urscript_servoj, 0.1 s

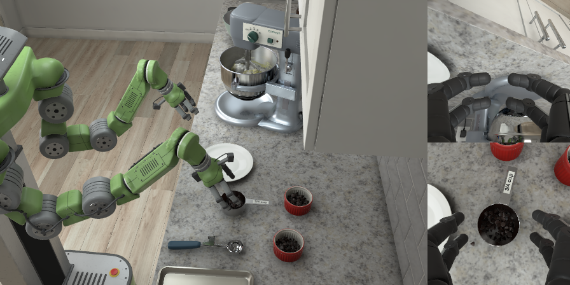R joints -19 28 64 35 38 -119 133, 691 1 85, 50 13 -86, 26 -97 1, 94, tips 18 -55 147, 18 55 147, -18 55 147, -18 -56 146. L joints 23 -16 88 75 123 145 32, 512 383 95, 53 22 -82, -39 92 0, 20, tips 18 18 131, 18 -18 131, -18 -18 131, -18 18 131. Torso joints 574. Camera 793 -962 1136, -11 74 -66, 99 12 -3
servoj([-0.3292, 0.4910, 1.1183, 0.6153, 0.6605, -2.0726, 2.3253]) # right
rq_move(64) # right
set_thumb([0.018, -0.055, 0.147]) # right
set_index([0.018, 0.055, 0.147]) # right
set_middle([-0.018, 0.055, 0.147]) # right
set_ring([-0.018, -0.056, 0.146]) # right
servoj([0.4082, -0.2819, 1.5287, 1.3051, 2.1430, 2.5250, 0.5668]) # left
rq_move(214) # left
set_thumb([0.018, 0.018, 0.131]) # left
set_index([0.018, -0.018, 0.131]) # left
set_middle([-0.018, -0.018, 0.131]) # left
set_ring([-0.018, 0.018, 0.131]) # left
set_torso([0.574])

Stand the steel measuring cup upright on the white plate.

servoj([-0.3320, 0.4929, 1.1115, 0.6163, 0.6545, -2.0619, 2.3224]) # right
rq_move(62) # right
set_thumb([0.018, -0.056, 0.147]) # right
set_middle([-0.018, 0.056, 0.147]) # right
servoj([0.4139, -0.2851, 1.5322, 1.3041, 2.1376, 2.5267, 0.5637]) # left
set_thumb([0.018, 0.018, 0.130]) # left
set_index([0.018, -0.018, 0.130]) # left
set_middle([-0.018, -0.018, 0.130]) # left
set_ring([-0.018, 0.018, 0.130]) # left
